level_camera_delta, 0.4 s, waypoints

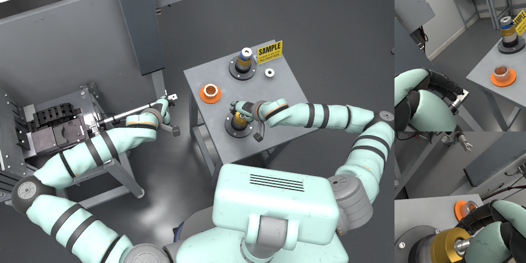R 164 1076 416, 2 100 2, -77 0 64, 43, tips 12 8 105, 18 64 105, 3 65 106. L -66 975 378, 30 95 1, 1 0 -100, 70, tips 13 2 105, 18 -80 106, 3 -80 105. Base. Camera 1155, 1 95 32, 100 -1 0

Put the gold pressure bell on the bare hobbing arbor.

R500496501500500500504t500498500i500503500m500502500 L500500501500500500501t500500500i500501500m500500500 B500500500
